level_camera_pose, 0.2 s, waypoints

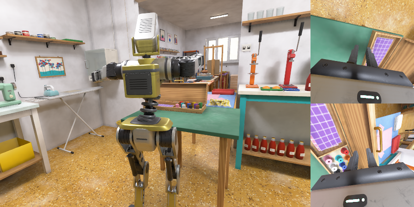R 164 136 1479, 30 78 55, 36 -63 69, 25. L -150 254 1391, 14 96 25, 45 -29 84, 23. Base. Camera 399, -1 23 97, 100 5 0
R541534620530578555536437569025 L462564598514596525545471584023 B500500500

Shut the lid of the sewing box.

R546531627531576557536435567025 L460562594512597521546475585023
